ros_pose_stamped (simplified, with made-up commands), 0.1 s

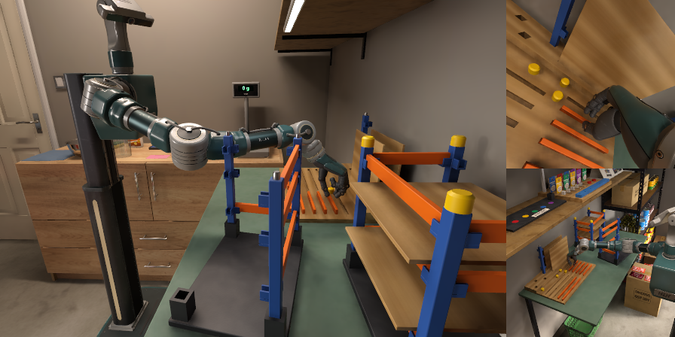R 759 -157 47, 2 0 -100, 100 1 2, 13, tips 15 33 124, 24 61 126, 7 61 126, -9 40 66, -22 40 60. Base. Camera 569 -986 400, -7 95 -31, 100 7 -2
pose: {position: {x: 0.7588, y: -0.1567, z: 0.0471}, orientation: {x: 0.703, y: 0.711, z: 0.006, w: 0.006}}
gripper: {position: 0.0127}
thumb: {thumb_x: 0.0147, thumb_y: 0.0332, thumb_z: 0.1244}
index: {index_x: 0.0235, index_y: 0.0607, index_z: 0.1259}
middle: {middle_x: 0.0066, middle_y: 0.0612, middle_z: 0.1259}
ring: {ring_x: -0.0095, ring_y: 0.0404, ring_z: 0.0657}
little: {little_x: -0.0215, little_y: 0.0395, little_z: 0.0595}
base: {forward: 0.0000, left: 0.0000, turn_left: 0.000}

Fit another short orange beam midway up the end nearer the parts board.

pose: {position: {x: 0.7581, y: -0.1571, z: 0.0342}, orientation: {x: 0.703, y: 0.711, z: 0.007, w: 0.007}}
gripper: {position: 0.0122}
thumb: {thumb_x: 0.0148, thumb_y: 0.0332, thumb_z: 0.1244}
index: {index_x: 0.0235, index_y: 0.0600, index_z: 0.1259}
ring: {ring_x: -0.0096, ring_y: 0.0398, ring_z: 0.0652}
little: {little_x: -0.0214, little_y: 0.0395, little_z: 0.0596}
base: {forward: 0.0000, left: 0.0001, turn_left: 0.000}
